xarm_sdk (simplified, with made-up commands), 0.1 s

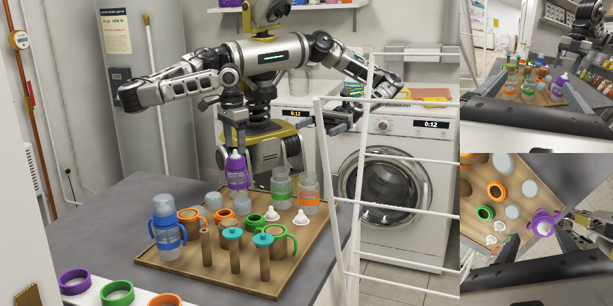R 323 -260 179, 0 0 -100, -100 -4 0, 69. L 376 -17 196, 35 -94 0, -94 -35 0, 110. Base. Camera 1519 -789 655, -86 37 -36, 42 91 -8
right.set_servo_cartesian([323.4, -259.7, 178.5, -179.9, -0.1, -87.8])
right.set_gripper_position(535)
left.set_servo_cartesian([376.4, -16.7, 195.6, -131.9, -89.7, -117.9])
left.set_gripper_position(850)
base.move(0.0, 0.0, 0.0)

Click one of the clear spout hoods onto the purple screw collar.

right.set_servo_cartesian([349.5, -268.3, 175.5, -180.1, -0.6, -66.8])
left.set_servo_cartesian([376.5, -16.8, 195.4, -136.7, -89.7, -113.1])
